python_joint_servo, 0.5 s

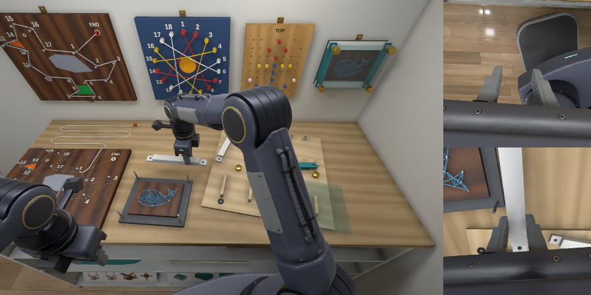R joints -28 53 -15 72 -8 63 -46, 558 -49 111, 0 0 -100, 93 -37 0, 23. L joints -17 -13 3 129 -19 72 7, 253 200 221, 0 0 -100, -34 -94 0, 40. Torso joints 510. Base. Head -16 47. Camera 49 -22 703, 65 -19 -73, -28 -96 0
right.servo_j([-0.481, 0.919, -0.256, 1.253, -0.144, 1.096, -0.808])
right.gripper.move(0.023)
left.servo_j([-0.290, -0.222, 0.059, 2.254, -0.335, 1.251, 0.130])
left.gripper.move(0.040)
torso.move(0.510)
base.move(0.000, 0.000, 0.000)
head.move(-0.287, 0.822)

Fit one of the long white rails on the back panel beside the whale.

right.servo_j([-0.538, 0.997, -0.230, 1.170, -0.135, 1.122, -0.746])
right.gripper.move(0.013)
left.servo_j([-0.290, -0.222, 0.058, 2.254, -0.334, 1.251, 0.129])
